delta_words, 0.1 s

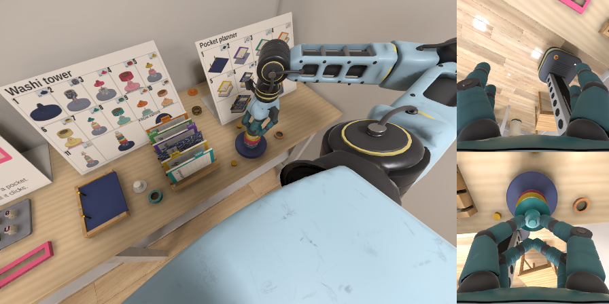R 96 435 352, 0 100 0, 88 0 47, 15, tips 19 -16 130, 19 15 130, -19 5 126, -19 -6 127. L -470 308 -181, 0 100 -1, 50 1 87, 112, tips 19 66 131, 19 -66 131, -19 -66 131, -19 66 131. Base. Head -40 59. Camera 557, 0 85 52, 100 0 0

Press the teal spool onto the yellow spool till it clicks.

R left 2 down 2 near 2 tipaway 0 close 15t500514494i500477489m500488494r500512493 L right 0 B500500500
